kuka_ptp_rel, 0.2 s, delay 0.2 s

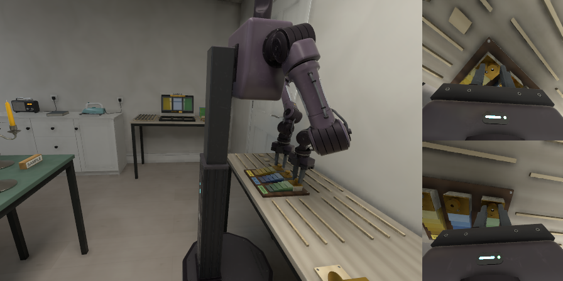R joints 16 27 -57 99 -81 -62 123, 286 -77 60, 0 0 -100, 23 -97 0, 25. L joints 75 21 -131 106 -48 -25 -151, 287 93 62, 0 0 -100, 62 -78 0, 33. Torso joints 885. Base. Camera -266 -824 478, 16 95 -28, 99 -15 4

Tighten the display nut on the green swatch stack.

R: PTP_REL {A1 4.20, A2 1.14, A3 -5.31, A4 0.45, A5 1.71, A6 3.08, A7 -22.72}
R: GRIP(39.6)
L: PTP_REL {A1 -4.30, A2 2.77, A3 5.50, A4 -0.42, A5 -3.23, A6 -2.44, A7 22.49}
L: GRIP(32.2)
